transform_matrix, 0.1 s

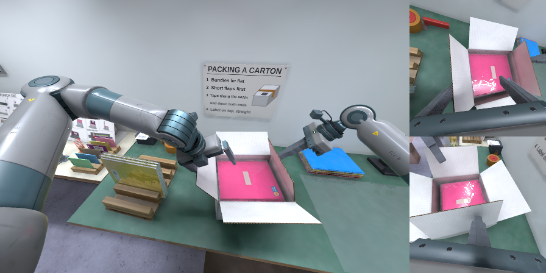R 618 -231 216, 12 55 -82, 98 -21 0, 0. L 503 33 234, 39 -33 -86, 13 -90 41, 128. Base. Camera 142 14 636, 79 13 -59, 16 -99 0
right matrix: 0.173 0.978 0.119 0.618 0.805 -0.211 0.554 -0.231 0.567 0.000 -0.824 0.216; gripper: 0.000
left matrix: 0.910 0.133 0.392 0.503 0.274 -0.903 -0.330 0.033 0.311 0.408 -0.859 0.234; gripper: 0.128
base: 0.000 0.000 0.000

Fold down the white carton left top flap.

right matrix: 0.173 0.978 0.117 0.613 0.801 -0.208 0.561 -0.194 0.573 -0.003 -0.819 0.172
left matrix: 0.913 0.136 0.384 0.496 0.258 -0.923 -0.285 -0.019 0.316 0.359 -0.878 0.247
